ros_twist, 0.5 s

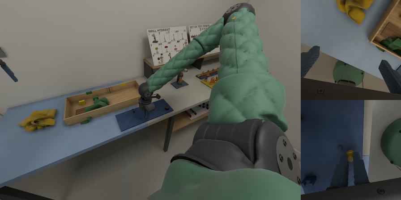R 521 -383 825, 0 0 -100, -100 6 0, 11. L 858 158 1146, 0 0 -100, 0 -100 0, 110. Head -42 41. Camera 126 -59 1409, 55 -50 -66, -67 -74 1

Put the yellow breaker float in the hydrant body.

right_twist: {linear: {x: 0.032, y: -0.119, z: 0.119}, angular: {x: -0.02, y: 0.00, z: -0.04}}
right_gripper: {position: 0.000}
left_twist: {linear: {x: -0.001, y: 0.001, z: 0.001}, angular: {x: 0.00, y: 0.00, z: 0.00}}
left_gripper: {position: 0.110}
head: {pan: 0.00, tilt: 0.00}
